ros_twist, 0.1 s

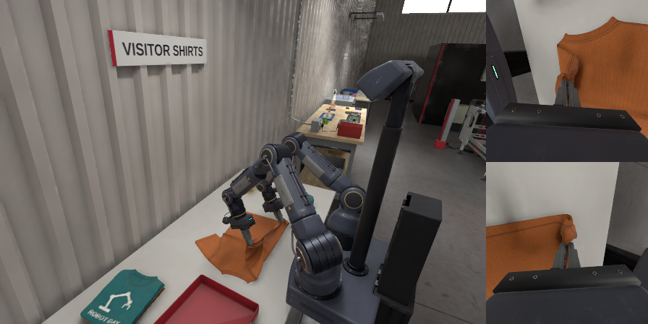R 398 -250 53, -50 -9 -86, -85 -16 51, 5. L 397 64 114, -47 2 -88, 88 -5 -47, 2. Base. Camera -94 853 889, 52 -76 -39, -81 -58 4

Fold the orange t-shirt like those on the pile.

right_twist: {linear: {x: 0.000, y: 0.000, z: 0.003}, angular: {x: -0.04, y: 0.12, z: 0.00}}
right_gripper: {position: 0.006}
left_twist: {linear: {x: 0.012, y: 0.001, z: -0.015}, angular: {x: 0.04, y: 0.08, z: -0.08}}
left_gripper: {position: 0.000}
cmd_vel: {linear: {x: 0.000, y: 0.000}, angular: {z: 0.00}}
